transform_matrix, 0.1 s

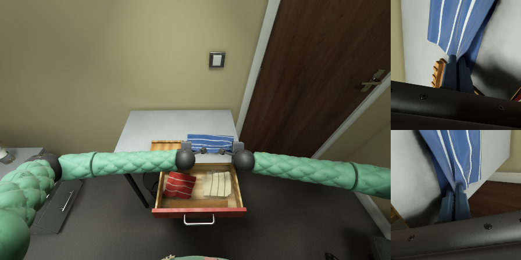R 664 -203 821, 77 0 -64, 64 0 77, 2. L 670 42 820, 77 0 -64, -64 0 -77, 2. Base. Head 0 46. Camera 142 -2 1516, 69 0 -72, 0 -100 0
right matrix: 0.003 0.642 0.767 0.664 1.000 -0.002 -0.002 -0.203 0.001 0.767 -0.642 0.821; gripper: 0.002
left matrix: 0.004 -0.643 0.766 0.670 -1.000 -0.003 0.002 0.042 0.001 -0.766 -0.643 0.820; gripper: 0.002
base: 0.000 0.000 0.000
head: -0.001 0.800

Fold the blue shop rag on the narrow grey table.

right matrix: 0.003 0.642 0.766 0.665 1.000 -0.003 -0.001 -0.203 0.002 0.766 -0.642 0.822; gripper: 0.012
left matrix: -0.005 -0.644 0.765 0.670 -1.000 0.003 -0.004 0.043 0.000 -0.765 -0.644 0.822; gripper: 0.017
